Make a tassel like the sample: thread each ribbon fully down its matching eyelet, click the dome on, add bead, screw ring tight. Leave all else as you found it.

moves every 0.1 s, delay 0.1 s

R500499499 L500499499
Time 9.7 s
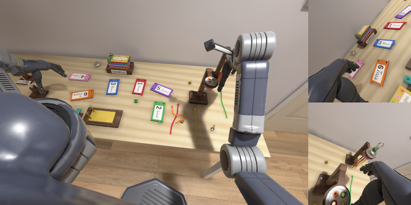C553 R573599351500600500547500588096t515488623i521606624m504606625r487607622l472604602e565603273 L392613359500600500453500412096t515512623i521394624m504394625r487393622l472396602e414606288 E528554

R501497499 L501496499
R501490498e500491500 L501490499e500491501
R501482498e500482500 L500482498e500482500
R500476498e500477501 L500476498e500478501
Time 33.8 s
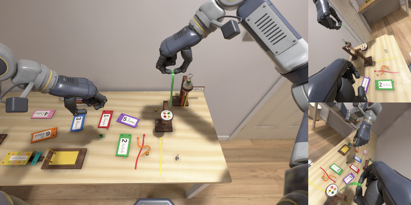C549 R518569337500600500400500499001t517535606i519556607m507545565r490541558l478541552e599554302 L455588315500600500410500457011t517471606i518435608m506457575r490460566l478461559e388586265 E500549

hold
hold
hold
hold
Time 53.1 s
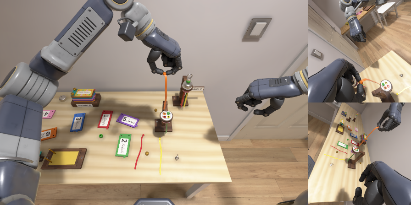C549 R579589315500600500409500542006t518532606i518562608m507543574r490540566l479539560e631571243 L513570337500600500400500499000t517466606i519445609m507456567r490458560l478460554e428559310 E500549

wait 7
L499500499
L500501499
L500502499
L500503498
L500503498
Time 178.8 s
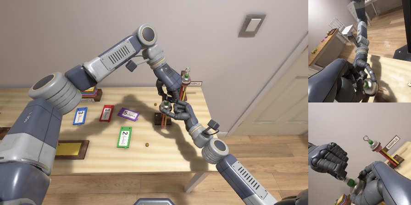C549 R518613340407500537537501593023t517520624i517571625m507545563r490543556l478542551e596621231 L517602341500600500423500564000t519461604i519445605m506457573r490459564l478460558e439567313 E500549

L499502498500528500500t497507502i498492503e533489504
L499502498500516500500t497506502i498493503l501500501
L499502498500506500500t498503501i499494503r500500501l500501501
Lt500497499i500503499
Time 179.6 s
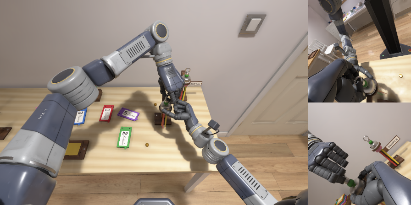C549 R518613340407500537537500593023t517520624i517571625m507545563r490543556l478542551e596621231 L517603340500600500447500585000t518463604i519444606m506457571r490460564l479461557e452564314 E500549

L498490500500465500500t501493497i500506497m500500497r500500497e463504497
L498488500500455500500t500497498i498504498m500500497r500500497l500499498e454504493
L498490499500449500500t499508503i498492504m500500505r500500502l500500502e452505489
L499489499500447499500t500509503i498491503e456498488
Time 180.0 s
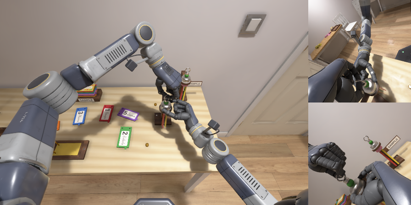C549 R518613340407499537537500593023t517520624i517571625m507545563r490543556l478542551e596621231 L517600341499600500409499542000t517460604i520447606m506457568r490460560l479460555e437566312 E500549

L499492499500450499500t501508502i498492502m500500502r500500503e465491489
L500496499500454499500t500503501i498495501m500500502r500500502l500500502e475486491
L500498499500456499500t500499500i499500500r500500502e484481494
L499499498500456500500i500502499r500500502l500500502e495485498
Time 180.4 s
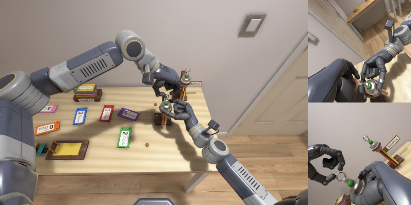C549 R518613340407500537537501593023t517520624i517571625m507545563r490543556l478542551e596621231 L516598341500600500405500469006t517468607i518437609m507457573r490460564l479460558e421563308 E500549

L499500498500456500500
L500500499500455499500i500502499l500501501
L499499499500454499500e522479508
Rt499531491 L500499498499452500500i500501500
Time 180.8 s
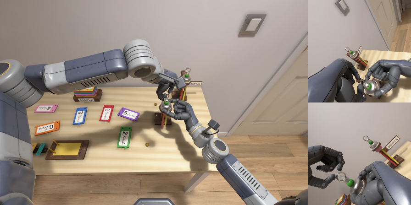C549 R518613340407500537537501593023t517520624i517571625m507545563r490543556l478542551e597621231 L516597341500600500446500416003t517466607i518439608m507457574r490460566l478461560e422555308 E500549

L500500498499447500500l501500500e545483512
L500500498500445500500
L500499498500446501500e553491507
L499501498499449501500e551477500
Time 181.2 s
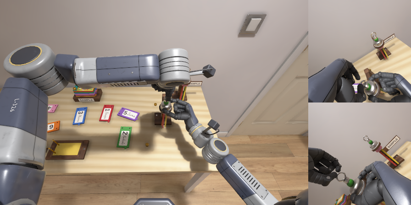C549 R518613340407500537537501593023t517520624i517571625m507545563r490543556l478542551e596621231 L516597340501600500522500402003t518466607i518439608m507457574r490460566l479461560e440548313 E500549

L499501497500454501500e545468494
L500501497500460501500t500496500i501505500e539473491
L500504498500467500500e531484492
L499507499500479500500i501505500e518495496
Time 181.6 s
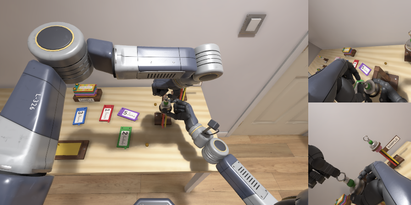C549 R518613340407500537537501593023t517520625i517571625m507545563r490543556l478542551e596621231 L516598340500600500578500437000t518464607i519442608m507457574r490460566l479461560e459537311 E500549

L499508499500502500500t500498500i500505500e500499500
L498509500500523500500t500503499i500501499e484496501
L498507500500538499500t501497497i501504497m500500499r500500499l500500499e469497502
L499504500500548499500t501491494i502510494m500500497r500500497l500500497
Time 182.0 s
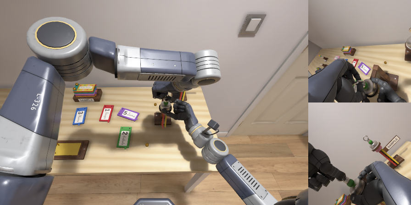C549 R517613340407500537537501593023t517520625i517571625m507545563r490543556l478542551e596621231 L515602340500600500569500428000t518463606i519446607m507457574r490460566l479461560e461535310 E500549

L499502500500553500500t502485492i503514492m500500497
L500501499500556500500m500500497r500500497l501500497e447499495
L501502498499556500500m500500497r500500497
L501501498499553500500m500500497l501499498e451510491
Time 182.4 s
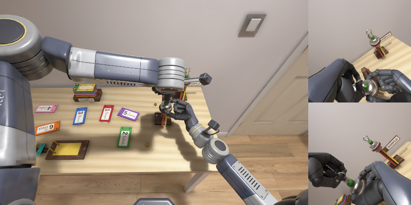C549 R518613340407500537537501593023t517520625i517571625m507545563r490543556l478542551e596621231 L516603341500600500495500400000t518459604i519449606m507457570r490460562l479461556e440534310 E500549

L500501498500548500500t502488494i503513492m500500497r500500497l500500498
L500502499500542499500m500500497l500500498e469518493
L500502499500539499500m500500497r500499497l500500498
L499502499500539500500m500500497l500499498
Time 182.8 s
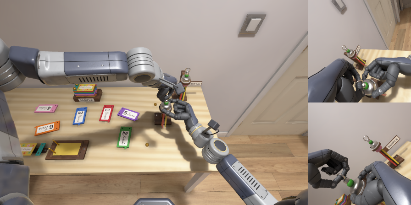C549 R518613340407500537537500593023t517520625i517571625m507545563r490543556l478542551e596621231 L516602341500600500432500427000t518459604i519449607m507457566r490460559l479461553e423539306 E500549

L499502499500538500500t502488493m500499498
L499502500500539500500m500499498r500499499l500499499e500544505
L499501500500542500500i503514491m500499499l500499499e514560508
L499501500499545500500e528558509
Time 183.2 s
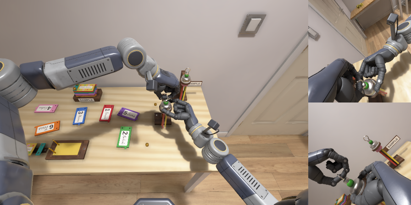C549 R517613340407500537537501593023t517520625i517571625m507545563r490543556l478542551e597621232 L517602341499600501403500478000t518459604i519449607m507456563r490459557l478459552e419554307 E500549

L499502500499547500500t501490494i502510493m500500501r499500500l500500501
Rt498531491 L500503499499549500500t501498498i501502497m500500502r499500503
L499502499500547501500t500505501i499493500m499501509r500501504l500501505
L499502499500543501500t499508502i498492501m499501509r500501508l501502507
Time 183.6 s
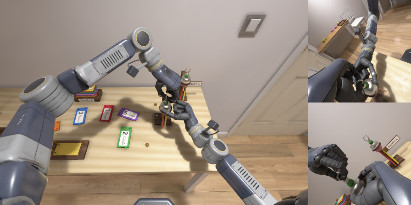C549 R517613340407500537537501593023t517520625i517571625m507545563r490543556l478542551e596621231 L517603341500600500412500548000t518459604i520447606m507456565r490459559l478459553e433569312 E500549

L499501499499537500500t498509503i498493501m500501507
L499500499499530500500t498509504m500500502
L500499499499510500500t498508504m500500502l500500501e514493502
L500497500500487501500
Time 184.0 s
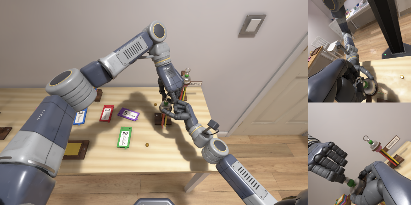C549 R518613340407500537537501593023t517520625i517571625m507545563r490543556l478542551e596621231 L517603340501600500445500584001t519465605i518439608m506457573r490460565l479461559e450565314 E500549

L499494501500469501500t499499500i501504499m500499500
L498491500500457500500t501489495i502509496m500500497r500500497l501500498e457507494
L498490499500450499500t502484492i503513493e451504490
L498492499500447499500t500502501i499497502m500500501r500500501l500500501e455501488
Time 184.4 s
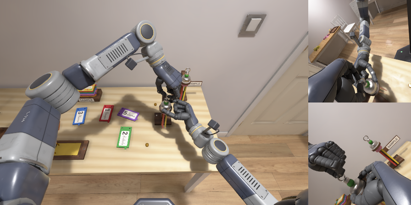C549 R518613340407500537537501593023t517520625i517571625m507545563r490543556l478542551e596621231 L517600341499600501411499545000t518462604i520445605m506457572r490460564l479461558e438566312 E500549

L499493499500449499500t499506502i498493503r500500502e462494488
L499494499500453499500t499507503i497492504r500500502e473486491
L499497498499456499500t499503501i498497501m500500501r500500501e481482493
L500499498499457499500i500501500e492483497
